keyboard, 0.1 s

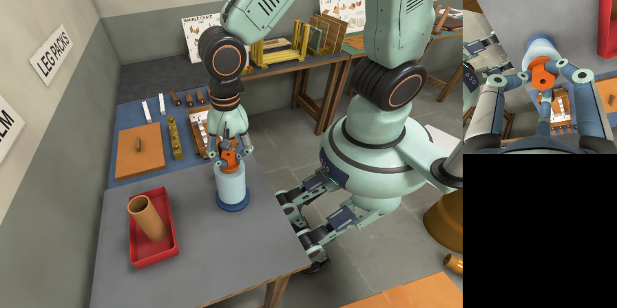R -29 399 396, -1 100 -1, -86 0 50, 29, tips 0 -19 144, 30 1 145, -4 18 142. Base. Camera 578, -5 71 71, 100 7 0

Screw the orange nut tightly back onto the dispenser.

> e1 x15
